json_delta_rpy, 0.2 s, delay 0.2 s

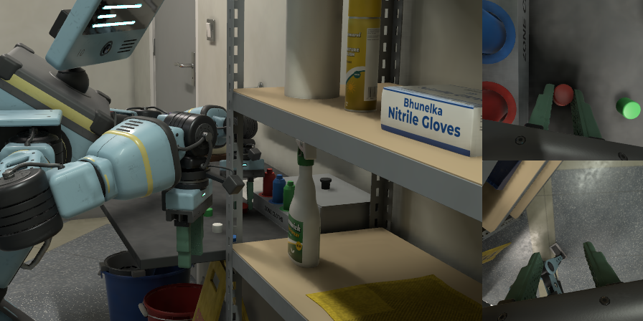R 342 -428 135, 1 -1 -100, -42 -91 0, 55. L 560 228 22, 0 -24 -97, -100 0 0, 24. Base. Camera 197 -1641 576, 18 96 -22, 98 -19 1

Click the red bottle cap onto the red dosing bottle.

{"left": {"position": {"x": 0.0, "y": 0.1, "z": 1.7}, "grip": 0.20}}
